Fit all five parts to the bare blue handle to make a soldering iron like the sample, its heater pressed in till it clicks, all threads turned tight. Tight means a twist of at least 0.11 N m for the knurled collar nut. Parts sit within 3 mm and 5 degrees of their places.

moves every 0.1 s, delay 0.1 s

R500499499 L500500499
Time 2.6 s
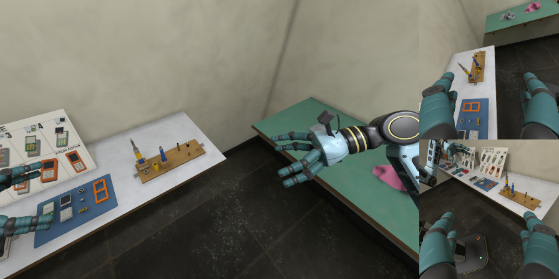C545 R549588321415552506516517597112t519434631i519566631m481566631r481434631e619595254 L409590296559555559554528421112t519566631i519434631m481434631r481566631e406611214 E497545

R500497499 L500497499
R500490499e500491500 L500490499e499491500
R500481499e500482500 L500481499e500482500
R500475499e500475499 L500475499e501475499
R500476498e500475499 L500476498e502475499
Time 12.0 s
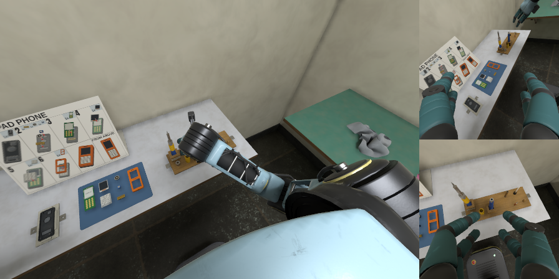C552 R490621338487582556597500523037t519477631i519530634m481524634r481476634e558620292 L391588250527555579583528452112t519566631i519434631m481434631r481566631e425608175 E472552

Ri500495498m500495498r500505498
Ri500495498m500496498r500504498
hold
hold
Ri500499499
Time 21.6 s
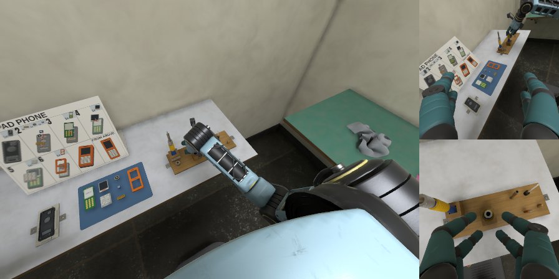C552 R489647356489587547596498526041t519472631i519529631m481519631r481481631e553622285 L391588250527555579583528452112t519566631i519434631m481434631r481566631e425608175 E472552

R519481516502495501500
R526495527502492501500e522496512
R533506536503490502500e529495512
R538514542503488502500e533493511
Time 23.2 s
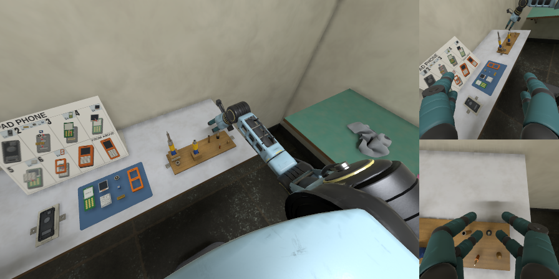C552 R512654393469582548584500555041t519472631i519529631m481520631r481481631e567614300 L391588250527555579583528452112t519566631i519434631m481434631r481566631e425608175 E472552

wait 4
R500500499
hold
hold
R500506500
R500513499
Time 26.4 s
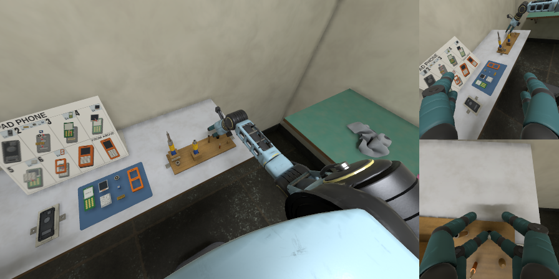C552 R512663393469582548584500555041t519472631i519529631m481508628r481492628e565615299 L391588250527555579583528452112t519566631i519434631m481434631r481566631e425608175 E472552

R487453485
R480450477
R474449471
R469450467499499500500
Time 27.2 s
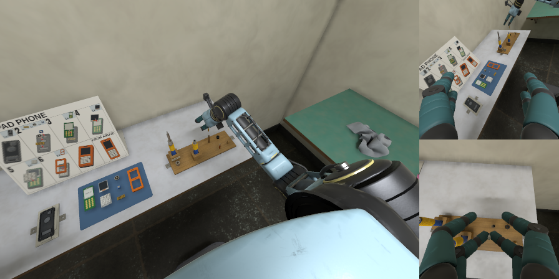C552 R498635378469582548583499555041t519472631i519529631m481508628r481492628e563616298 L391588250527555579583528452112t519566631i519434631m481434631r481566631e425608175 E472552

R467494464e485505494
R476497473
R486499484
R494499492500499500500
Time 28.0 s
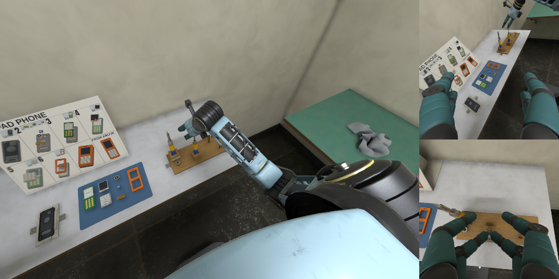C552 R485632364469582548583499556041t519472631i519529631m481508628r481492628e557618295 L391588250527555579583528452112t519566631i519434631m481434631r481566631e425608175 E472552

R501503500
R501506500
R501509500
R501509499
R501507499
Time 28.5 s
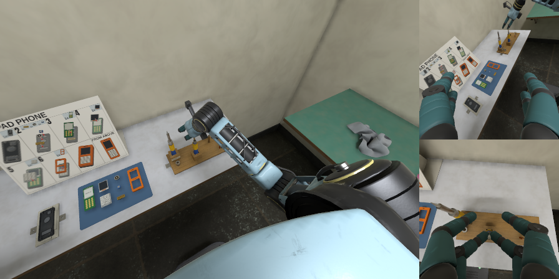C552 R485633364469582548583499556041t519472631i519529631m481508628r481492628e557618295 L391588250527555579583528452112t519566631i519434631m481434631r481566631e425608175 E472552

hold
hold
hold
hold
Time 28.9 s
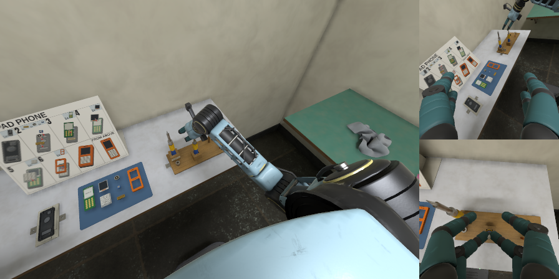C552 R485635364469582548583499556041t519472631i519529631m481508628r481492628e558619294 L391588250527555579583528452112t519566631i519434631m481434631r481566631e425608175 E472552

R502505500
R502508499
R502508499
R501505499
hold
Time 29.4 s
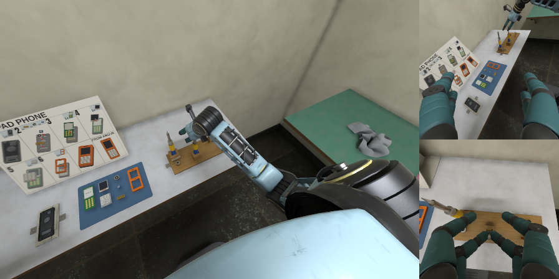C552 R485637364469582548583499556041t519472631i519529631m481508628r481492628e558619293 L391588250527555579583528452112t519566631i519434631m481434631r481566631e425608175 E472552

hold
hold
Rt500498500i500501500m500504499r500496499
hold
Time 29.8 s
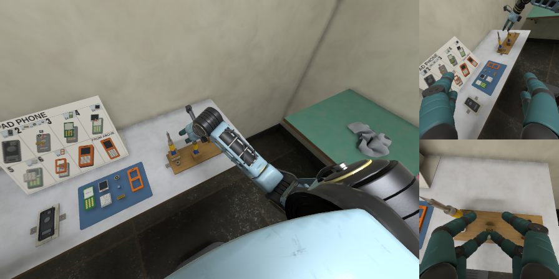C552 R485638364469582548583499556041t519472631i519529631m481508628r481492628e558619293 L391588250527555579583528452112t519566631i519434631m481434631r481566631e425608175 E472552

Rt500499500m500504499r500496499
Rm500504499r500496499
Rm500508502r500492502
Rm500510503r500490503
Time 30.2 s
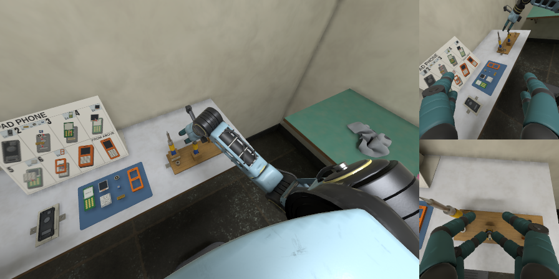C552 R485638364469582548583499556043t519470631i519529631m481512627r481488627e558619293 L391588250527555579583528452112t519566631i519434631m481434631r481566631e425608175 E472552

Rm500510503r500490503
Rm500510502r500490502
Rm500509501r500491501
Rr500493501
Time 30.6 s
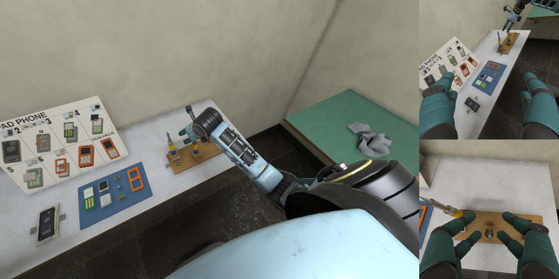C552 R485638364469582548583499556043t519470631i519529631m481523630r481477630e558619293 L391588250527555579583528452112t519566631i519434631m481434631r481566631e425608175 E472552

hold
hold
R501489500
R501478500
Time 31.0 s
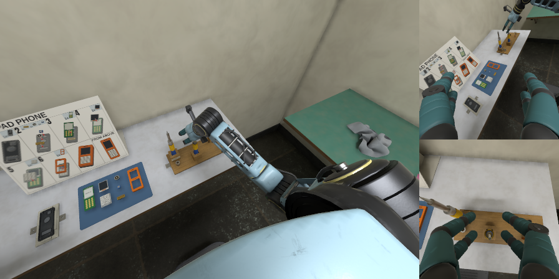C552 R485638364469582548583499556043t519470631i519529631m481529631r481471631e558619293 L391588250527555579583528452112t519566631i519434631m481434631r481566631e425608175 E472552

R502466500
R504462501
R510468504
R516478508
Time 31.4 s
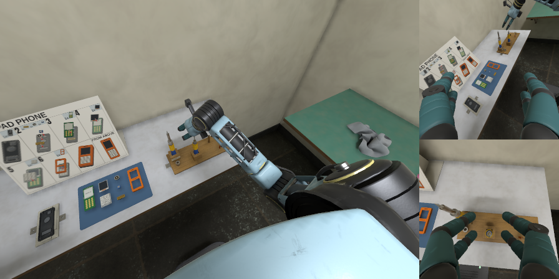C552 R485629364469582548583499556043t519470631i519529631m481529631r481470631e556618296 L391588250527555579583528452112t519566631i519434631m481434631r481566631e425608175 E472552

R519490510e510495507
R520499510
R514505507
R509508504
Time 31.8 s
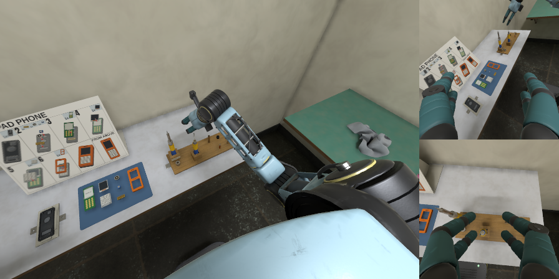C552 R490624367469582548583499556043t519470631i519529631m481529631r481470631e558617298 L391588250527555579583528452112t519566631i519434631m481434631r481566631e425608175 E472552

R503509501
R501508500
R501508500
R501507500
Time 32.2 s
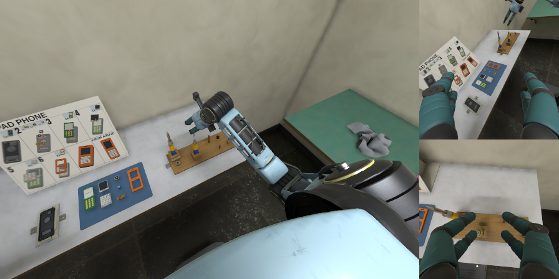C552 R491627368469582548583499556043t519470631i519529631m481529631r481470631e560617297 L391588250527555579583528452112t519566631i519434631m481434631r481566631e425608175 E472552

R501507500
R501508500
R500510501r500498501
R500512501r500497501
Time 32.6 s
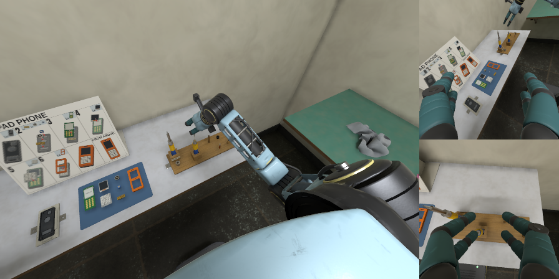C552 R491628369468582548583500556043t519470631i519529631m481529631r481472630e560617297 L391589250527555579583528452112t519566631i519434631m481434631r481566631e425609176 E472552

Rr500496502
Rr500495502
Rr500493503
Rr500492503
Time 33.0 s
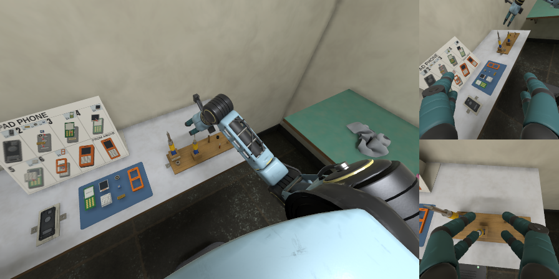C552 R491629369467582547583501556043t519470631i519529631m481529631r481474629e560618298 L391589250527555579583528452112t519566631i519434631m481434631r481566631e425609176 E472552

hold
Rr500491504
R501509502r500490504
R501502502r500490504
R501495503r500490504
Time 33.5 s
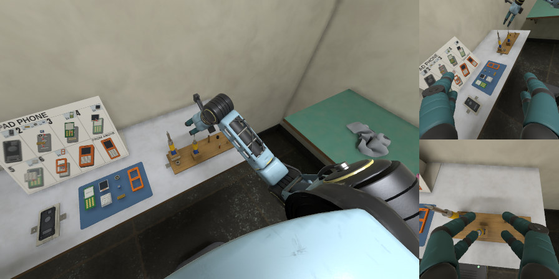C552 R491629369467582547583501556043t519470631i519529631m481529631r481472630e560618298 L391588250527555579583528452112t519566631i519434631m481434631r481566631e425609176 E472552

R503488504
R506484504501501499500
R515485505501502499500r500498500
R523491506500504499500r500505498
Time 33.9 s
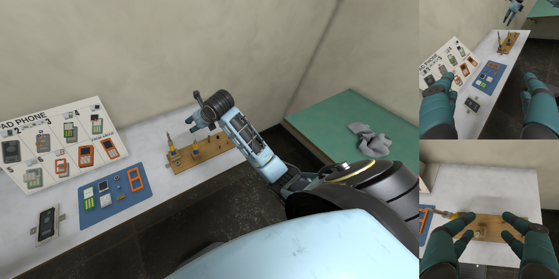C552 R492626369469582547583500556043t519470631i519529631m481529631r481463634e560617297 L391588250527555579583528452112t519566631i519434631m481434631r481566631e425608175 E472552

R525502507500505500500r500506498
R524514507499506500500r500505498
R524529508499507500500r500503499
R526541509499509499500e516505484
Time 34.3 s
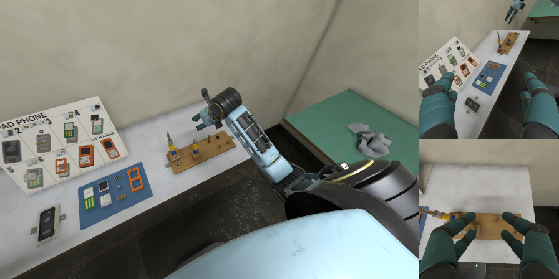C552 R499627372471583548586500551043t519470631i519529631m481529631r481469632e562617297 L391588250527555579583528452112t519566631i519434631m481434631r481566631e425608175 E472552

R529551509499511499500e516505481
R531556509499512499500
R530558509499511500500
R527556508499510500500
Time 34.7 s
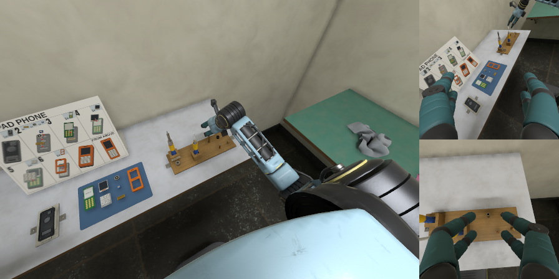C552 R508642375478584550591500541043t519470631i519529631m481529631r481470632e567618292 L391588250527555579583528452112t519566631i519434631m481434631r481566631e425608175 E472552

R520547505499507500500
R513536503500505500500
R507522500
R503511499
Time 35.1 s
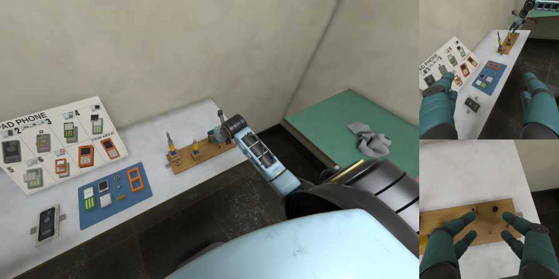C552 R514657377481584551594500534043t519470631i519529631m481529631r481470632e568620287 L391588250527555579583528452112t519566631i519434631m481434631r481566631e424608175 E472552

hold
hold
hold
hold
R501506500t500505500i500495500m500496501r500506500
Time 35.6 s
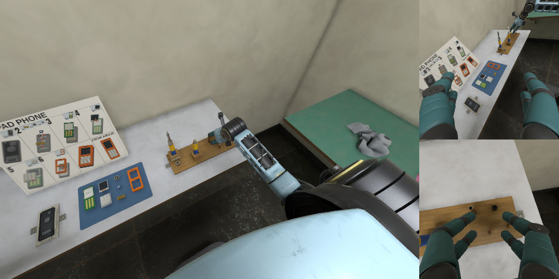C552 R514659377482584551594500533043t519470631i519529631m481529631r481470632e568620286 L391588250527555579583528452112t519566631i519434631m481434631r481566631e425608175 E472552

R501514500
R501521499t500505500i500495500m500496501r500506500
R501525499t500502500i500498500m500498500r500502500
R501523499t500505499i500492498m500492498r500509498e500500499
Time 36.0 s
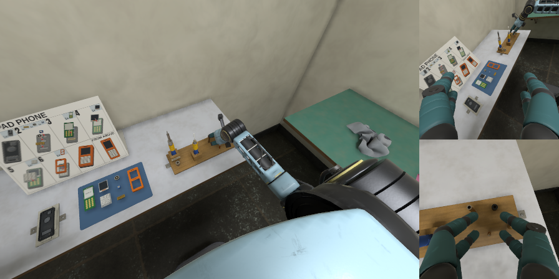C552 R514662377482584551594500533034t519475631i519525631m481526631r481475632e567620286 L391588250527555579583528452112t519566631i519434631m481434631r481566631e425608175 E472552

R501519499t500501500i500499500m500498500r500502500
R501512499500500500500t500506498i500491497m500490497r500510497
Rt500500501i500501500m500500501r500499500
Rt500499501i500501501
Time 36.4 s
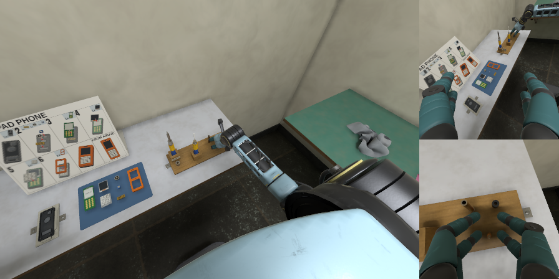C552 R514669377482584551594500533027t519478631i519521631m481522631r481479631e567620286 L391588250527555579583528452112t519566631i519434631m481434631r481566631e425608175 E472552

Rt500498501m500504501r500496501
Ri500502501m500502500
hold
Rm500495500r500504501
Rm500490497r500510497
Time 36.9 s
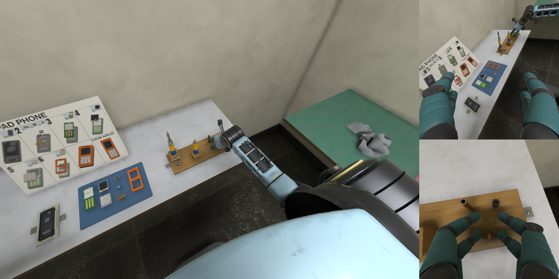C552 R514670377482584551594500533027t519478631i519522631m481522631r481479631e567620286 L391588250527555579583528452112t519566631i519434631m481434631r481566631e425608175 E472552

Rm500490497
Rm500490497r500510497
Rm500491496r500509496
Rm500491496r500509496
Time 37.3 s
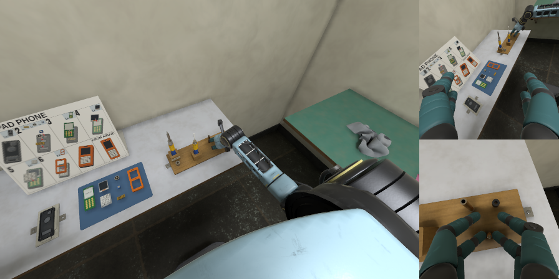C552 R514670377482584551594500533028t519478631i519522631m481512628r481488628e567620286 L391588250527555579583528452112t519566631i519434631m481434631r481566631e425608175 E472552

Rm500491496r500509496
Rm500491496r500509496
hold
hold
R501489499
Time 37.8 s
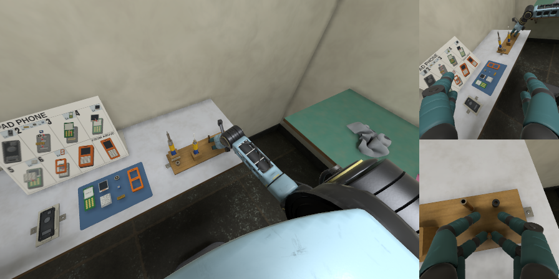C552 R514670377482584551594500533028t519478631i519522631m481510628r481490628e567620286 L391588250527555579583528452112t519566631i519434631m481434631r481566631e425608175 E472552

R501478499
R500464499
R497455498500499500500
R490446495500498500500
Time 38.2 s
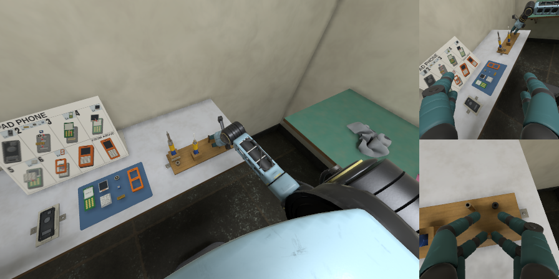C552 R514664377482584551594500533028t519478631i519522631m481510628r481490628e568620286 L391588250527555579583528452112t519566631i519434631m481434631r481566631e425608175 E472552

R482440492500496500500e496497515
R476436490500494500500e492496520
R472434488500493500500e487494523
R468437486499493500500e480494524
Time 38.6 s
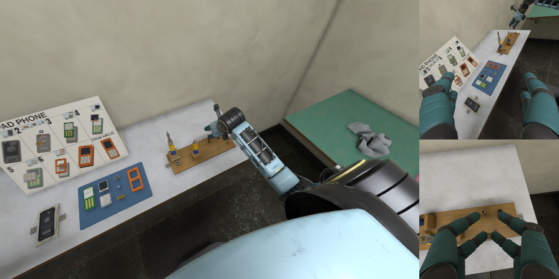C552 R509644375480584550593500537028t519478631i519522631m481510628r481490628e567619289 L391588250527555579583528452112t519566631i519434631m481434631r481566631e425608175 E472552

R464442484499493500500e475493524
R457455481500493500500e471494521
R452469479500493500500
R456483480
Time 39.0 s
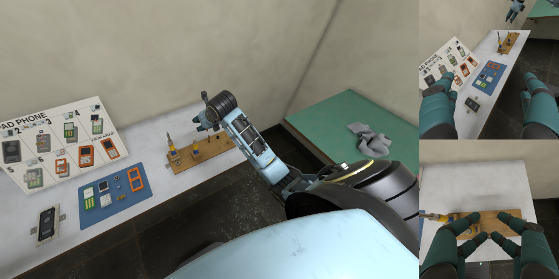C552 R496627369476584549590500544028t519478631i519522631m481510628r481490628e560617296 L391588250527555579583528452112t519566631i519434631m481434631r481566631e425608175 E472552

R465491484500496500500
R479496490
hold
hold
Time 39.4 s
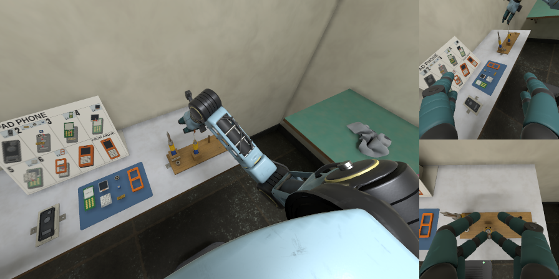C552 R486624365475584548588499548028t519478631i519522631m481510628r481490628e552617299 L391588250527555579583528452112t519566631i519434631m481434631r481566631e425608175 E472552

hold
hold
hold
R501503499
R501507500
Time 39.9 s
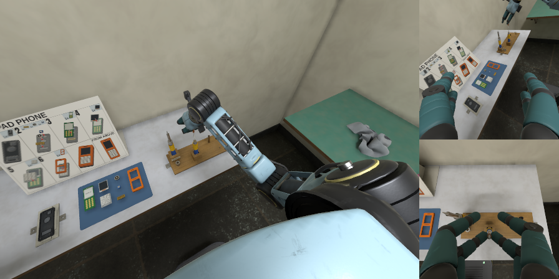C552 R485624364474584547588500548028t519478631i519522631m481510628r481490628e552617299 L391588250527555579583528452112t519566631i519434631m481434631r481566631e425608175 E472552

R501510500
R501510500
R502507499
hold
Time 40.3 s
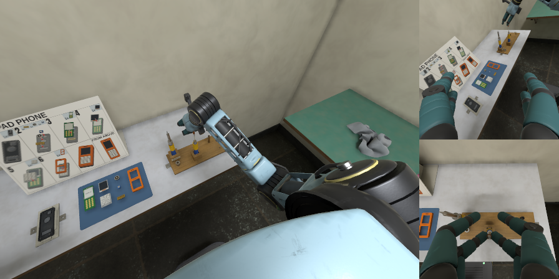C552 R485627364474584547588500548028t519478631i519522631m481510628r481490628e552617298 L391588250527555579583528452112t519566631i519434631m481434631r481566631e425608175 E472552

hold
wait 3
R501496499501500501500
R501493499502500502500
R502493499503500503500
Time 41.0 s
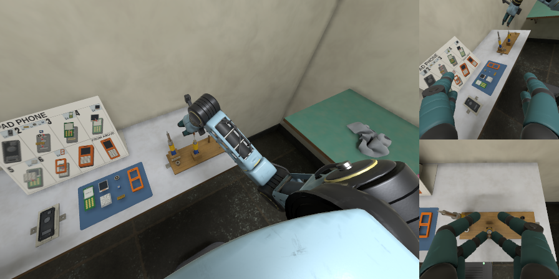C552 R485627364474584547588500548028t519478631i519522631m481510628r481490628e553617297 L391588250527555579583528452112t519566631i519434631m481434631r481566631e425608175 E472552

R502496499504500503500
R502498499
hold
R501499499501500501500
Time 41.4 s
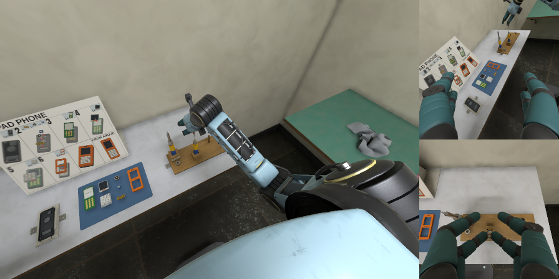C552 R485626364472582550588500548028t519478631i519522631m481510628r481490628e554618296 L391588250527555579583528452112t519566631i519434631m481434631r481566631e425608175 E472552

hold
hold
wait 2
R502500500
hold
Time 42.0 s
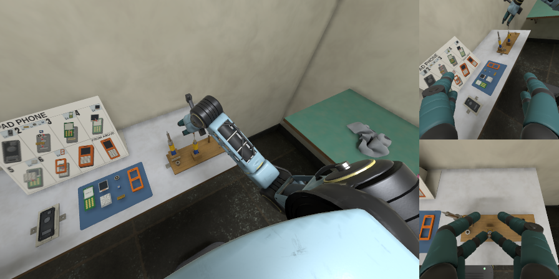C552 R485625364471581551588501548028t519478631i519522631m481510628r481490628e554618295 L391588250527555579583528452112t519566631i519434631m481434631r481566631e425608175 E472552

hold
R502502500
R503505500
R503508500
R502508500
R501506499
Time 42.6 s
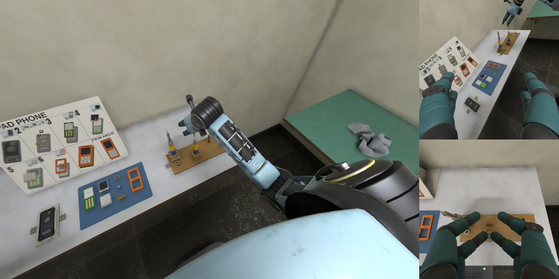C552 R486627364471581551588501548028t519478631i519522631m481510628r481490628e555618295 L391588250527555579583528452112t519566631i519434631m481434631r481566631e425608175 E472552

R501503499
hold
hold
hold
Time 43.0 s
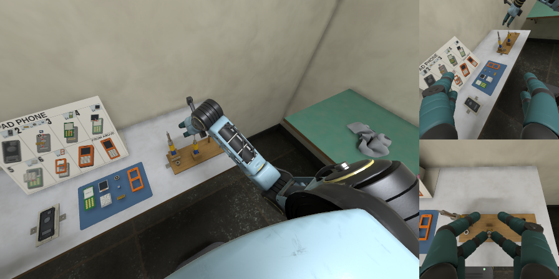C552 R486628364471581551588501548028t519478631i519522631m481510628r481490628e555619294 L391588250527555579583528452112t519566631i519434631m481434631r481566631e425608175 E472552

R501506500
R501511500
R501514499
R501513499
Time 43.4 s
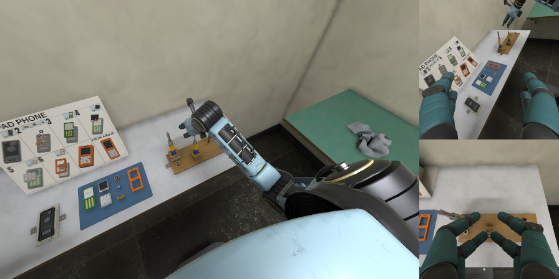C552 R485630364471581551588501548028t519478631i519522631m481510628r481490628e555619294 L391588250527555579583528452112t519566631i519434631m481434631r481566631e425608175 E472552

R502509499
hold
hold
hold
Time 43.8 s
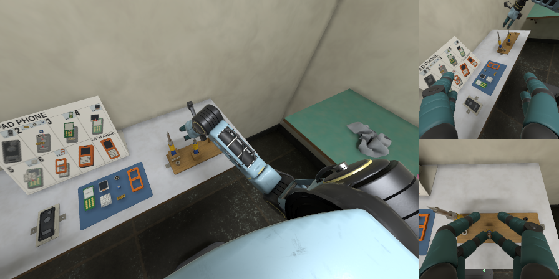C552 R486633364471581551588501548028t519478631i519522631m481510627r481490628e556619292 L391588250527555579583528452112t519566631i519434631m481434631r481566631e425608175 E472552

hold
hold
hold
Rt500493500i500506500m500504499r500496499
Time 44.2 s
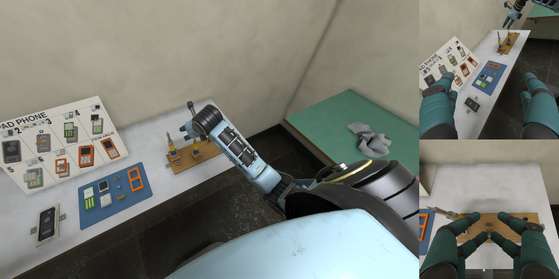C552 R486633364471581551588501548028t519478631i519522631m481509627r481491627e556619292 L391588250527555579583528452112t519566631i519434631m481434631r481566631e425608175 E472552

hold
hold
Rm500504499r500496499
Rm500507502r500493502
